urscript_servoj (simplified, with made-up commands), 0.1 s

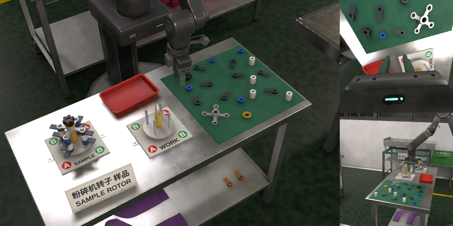R joints 3 45 88 0 47 99, 553 -93 829, 0 0 -100, 98 -21 0, 36. Torso joints 413. Base. Camera 1450 -664 1802, -59 35 -73, 54 84 -3
servoj([0.0551, 0.7789, 1.5385, -0.0036, 0.8270, 1.7299])
rq_move(172)
set_torso([0.413])
set_base([0.000, 0.000, 0.0000])

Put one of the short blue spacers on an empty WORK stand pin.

servoj([-0.0230, 0.7999, 1.6340, -0.0030, 0.7116, 1.8776])
set_base([0.000, 0.000, 0.0001])
